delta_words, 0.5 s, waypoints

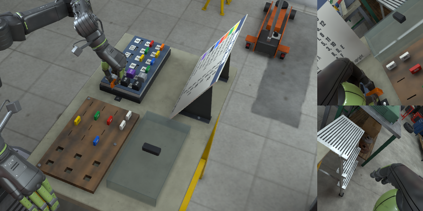R -225 856 494, 0 100 0, 90 0 -45, 96, tips 15 -12 123, 21 106 124, 4 106 125, -13 107 122, -28 104 102. L -86 1036 1062, -1 100 0, -93 -1 36, 0, tips 15 -38 124, 16 -57 125, 6 -45 63, -10 -42 57, -22 -42 51. Camera 1138, 5 73 68, 100 -7 0

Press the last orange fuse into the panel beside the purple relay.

R right 0 L right 53 down 1 away 104 ccw 1 open 1t502490497i502510497m500500500r500500500l500500499
